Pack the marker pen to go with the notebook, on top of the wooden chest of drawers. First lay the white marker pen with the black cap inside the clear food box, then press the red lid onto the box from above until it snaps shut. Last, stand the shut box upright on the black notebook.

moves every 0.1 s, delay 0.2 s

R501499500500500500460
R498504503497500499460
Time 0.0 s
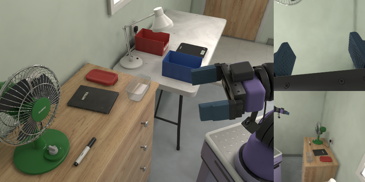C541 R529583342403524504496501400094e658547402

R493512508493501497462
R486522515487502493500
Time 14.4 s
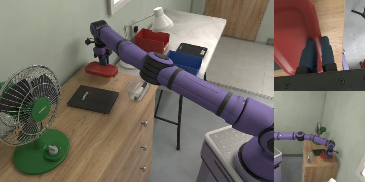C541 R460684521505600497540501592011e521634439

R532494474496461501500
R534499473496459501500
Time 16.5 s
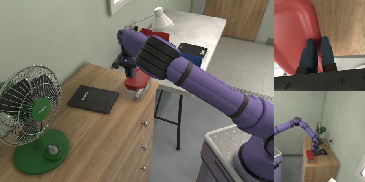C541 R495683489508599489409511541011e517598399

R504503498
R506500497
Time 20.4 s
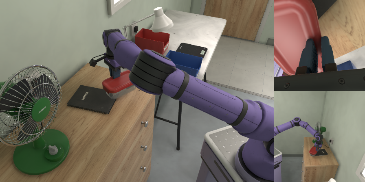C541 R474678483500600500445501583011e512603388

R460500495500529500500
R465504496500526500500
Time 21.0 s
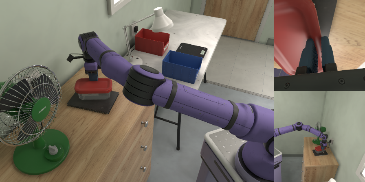C541 R450681481500600500501500600011e507618393

hold
hold
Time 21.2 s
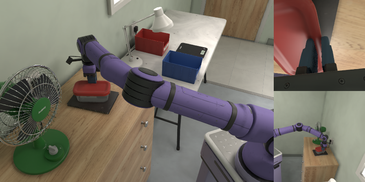C541 R449684481500600501503499600011e506621394

R502499500500501501523
R502497500
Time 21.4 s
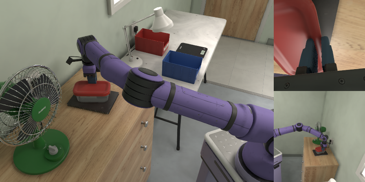C541 R449684481500600500503500600011e506621394

R501496499
R501494499
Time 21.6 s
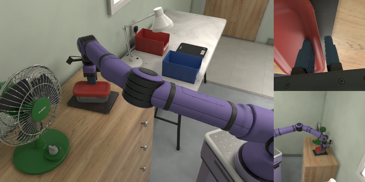C541 R450684481500600500504500600032e506621394

R502484499
R505473498501499502500
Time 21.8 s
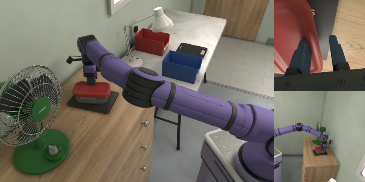C541 R449684481499600500504500600034e506621394

R514465492505499508500
R524463485509500514500
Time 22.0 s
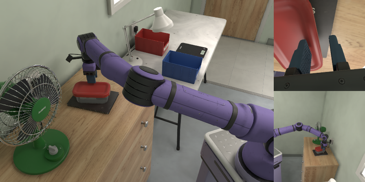C541 R450680481499600501504500600034e506620394

R529464482511500517500
R529470483510500516500
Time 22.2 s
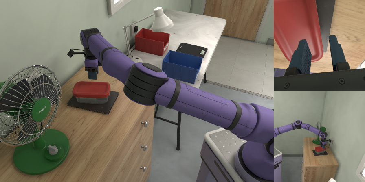C541 R453672478491599505503495600034e508613388

R524477486508501513500
R517484490506501509500
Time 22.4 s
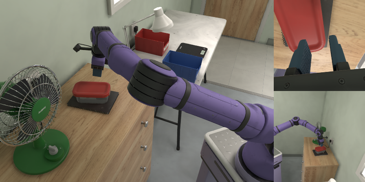C541 R459665475478597513504487599034e511603377

R508491496503500504500
R503496498
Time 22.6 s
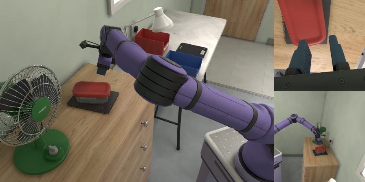C541 R464661472470594519506482598034e516595369

hold
hold
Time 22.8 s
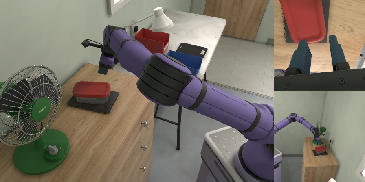C541 R465660471468593520507481598034e518592366

hold
hold
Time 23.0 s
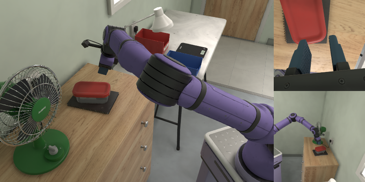C541 R465660471468593520506481598034e518592366

hold
hold
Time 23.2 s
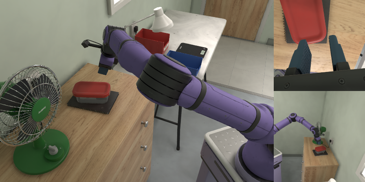C541 R465660471468593520506481598034e518592366

hold
hold
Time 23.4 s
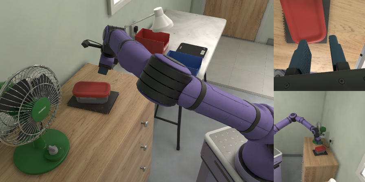C541 R465660471468593520506481598034e518592366

hold
hold
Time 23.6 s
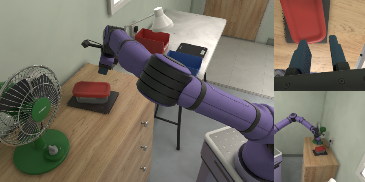C541 R465660471468593520506481598034e518592366

done
